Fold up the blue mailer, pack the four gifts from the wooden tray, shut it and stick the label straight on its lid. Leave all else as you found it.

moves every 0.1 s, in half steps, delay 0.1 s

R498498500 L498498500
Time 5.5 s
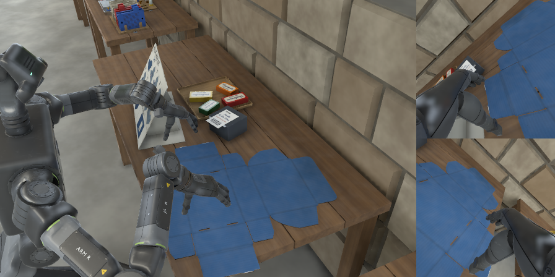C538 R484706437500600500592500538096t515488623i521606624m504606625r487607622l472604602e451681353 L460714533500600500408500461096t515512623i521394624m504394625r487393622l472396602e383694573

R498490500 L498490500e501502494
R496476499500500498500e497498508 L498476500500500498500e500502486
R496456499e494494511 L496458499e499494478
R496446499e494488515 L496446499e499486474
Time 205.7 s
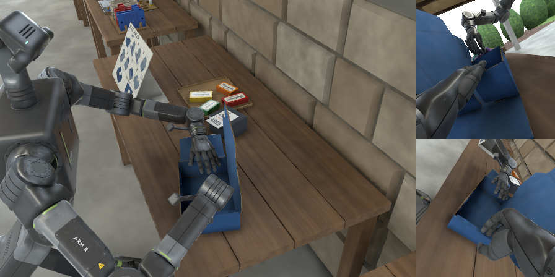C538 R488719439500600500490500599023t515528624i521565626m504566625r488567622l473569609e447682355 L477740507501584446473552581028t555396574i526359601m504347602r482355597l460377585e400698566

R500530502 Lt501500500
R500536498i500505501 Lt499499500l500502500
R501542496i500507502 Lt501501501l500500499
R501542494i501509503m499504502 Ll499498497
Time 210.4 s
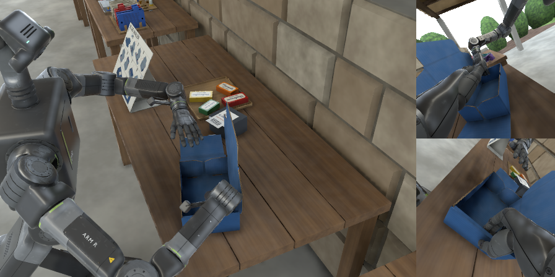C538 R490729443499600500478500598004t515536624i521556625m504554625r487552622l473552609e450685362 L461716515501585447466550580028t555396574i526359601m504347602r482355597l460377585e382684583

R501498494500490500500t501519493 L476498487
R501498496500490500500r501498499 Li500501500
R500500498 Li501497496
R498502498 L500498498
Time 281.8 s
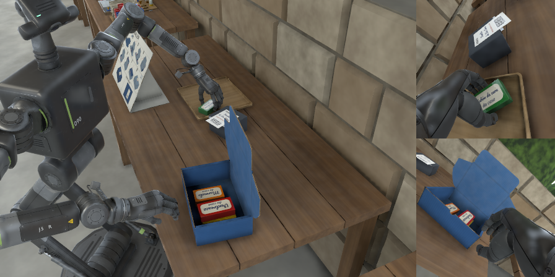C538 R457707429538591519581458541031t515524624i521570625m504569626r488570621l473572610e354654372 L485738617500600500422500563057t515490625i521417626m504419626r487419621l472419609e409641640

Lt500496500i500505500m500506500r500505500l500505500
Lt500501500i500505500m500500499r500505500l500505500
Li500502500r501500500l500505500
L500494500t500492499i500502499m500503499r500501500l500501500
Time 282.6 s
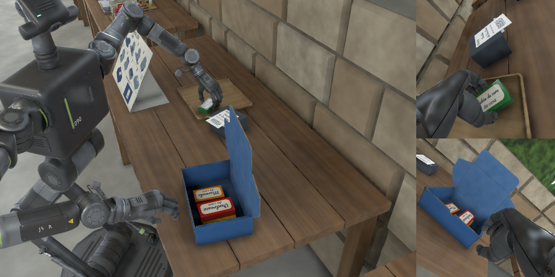C538 R457707429538591519581458541031t515524624i521570625m504569626r488570621l473572610e354654372 L485736618500600500422500563049t516487624i521423625m504423625r487424622l472427609e408640640

L502424498i499511498
L500446498
hold
hold
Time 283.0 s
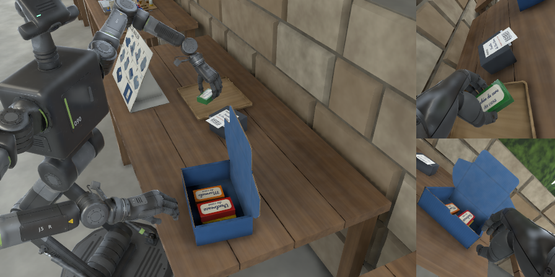C538 R457707429538591519581458541031t515524624i521570625m504569626r488570621l473572610e354654372 L485723618500600500422500563049t516487625i521423625m504424626r487424622l472427609e402635640

hold
hold
L499486476500506500500
L496474451502512502500
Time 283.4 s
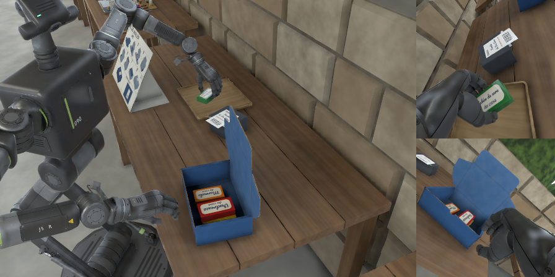C538 R457707429538591519581458541031t515524624i521570625m504569626r488570621l473572610e354654372 L485723618500600500422500563049t516488625i521423625m504424626r487424622l472427609e402635640

L494460423503518504500t499481497i500509499r500503499
L493452402503524504500
L491446386504526503500
L488448375502528502500
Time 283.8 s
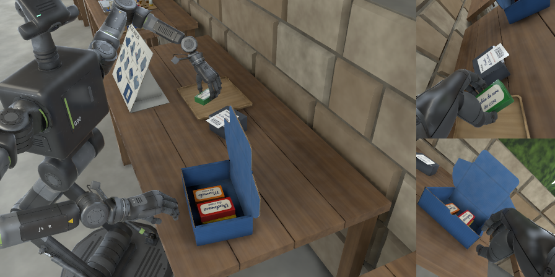C538 R457707429538591519581458541031t515524624i521570625m504569626r488570621l473572610e354654372 L484716604498600502431497572049t516488625i521423625m504424626r487425622l472427609e403633640

L484456373500526502500
L481466370496522499500
L475478370491520495500
L473488369487516494500
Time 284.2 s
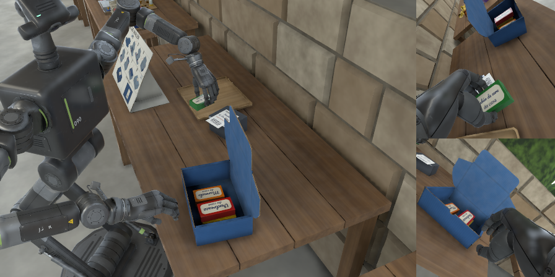C538 R457707429538591519581458541031t515524624i521570625m504569626r488570621l473572610e354654372 L480707578498600503445497583049t515488624i521423625m504424626r487425622l472427609e409635639

L475496368487514494500
L481500366487514494500
L491502366491514495500
L501504367494514497500t498481497m501507498
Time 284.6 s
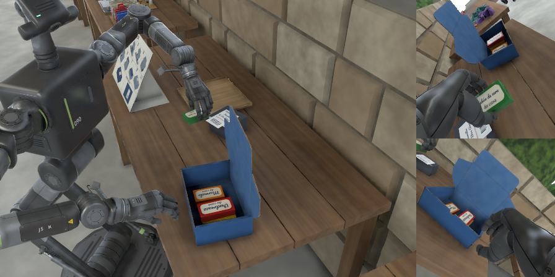C538 R457707429538591519581458541031t515524624i521570625m504569626r488570621l473572610e354654372 L475706551503600494455506589049t515488624i521423625m504424626r487425622l472427609e421644637

L514504365498514498500e616596428
L524504366502512500500
L528504364504512501500
L530506365506514503500
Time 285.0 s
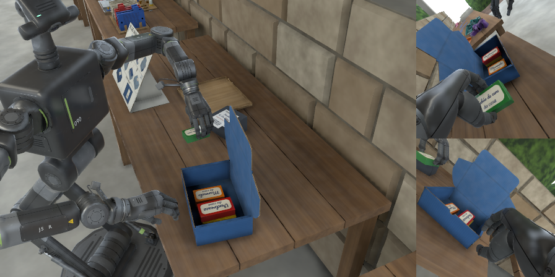C538 R457707429538591519581458541031t515524624i521570625m504569626r488570621l473572610e354654372 L477707523503600493464508593049t514488624i521424625m504424625r487424622l472427609e443663623

L529504369506514501500
L529504371506512501500
L528514375506512501500e561518369
L527526387504512501500e544514381
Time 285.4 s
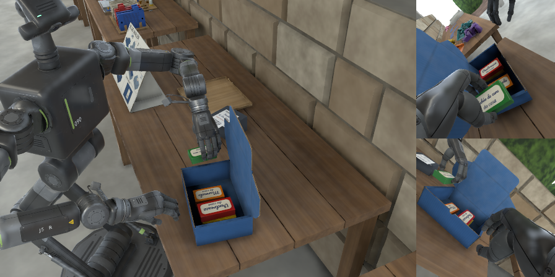C538 R457707428538591519581458541031t515524624i521570625m504569626r488570621l473572610e354654372 L483709496501600497472503596049t514488624i521424625m504424625r487424622l472427609e463674596

L518550422502508500500e519522420
L507572459500504500500
L502578488
L500570502
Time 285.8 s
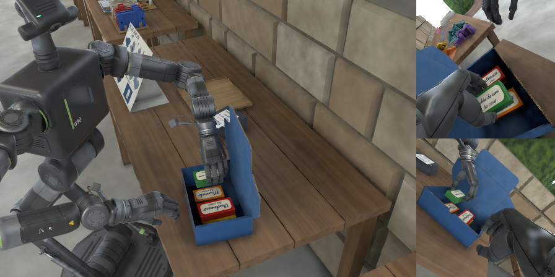C538 R457707428538591519581458541031t515524624i521570625m504569626r488570621l473572610e354653372 L487719478500600500478499598049t514488624i521424625m504424625r487424622l472427609e468679578

L499550504
L499534504
L498514502t501481498m500507498
hold
